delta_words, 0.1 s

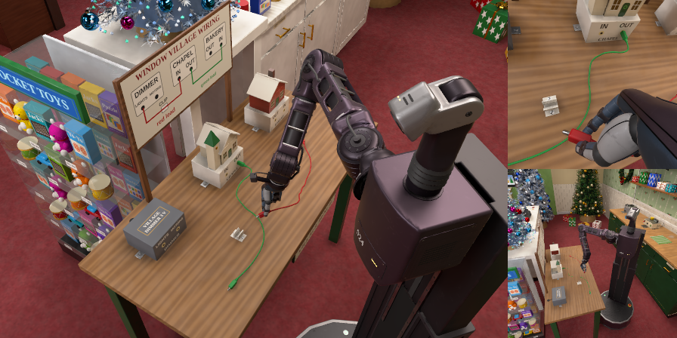R 34 1057 811, -11 85 -51, -14 50 86, 3, tips 14 26 105, 15 47 106, 5 38 53, -9 36 47, -18 35 43. Base. Camera 1189, 0 73 68, 100 0 0

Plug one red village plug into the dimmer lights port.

R down 1 away 1 tipaway 0 close 3t502514496i500486494m500500500r500500500l501499501 B500501504
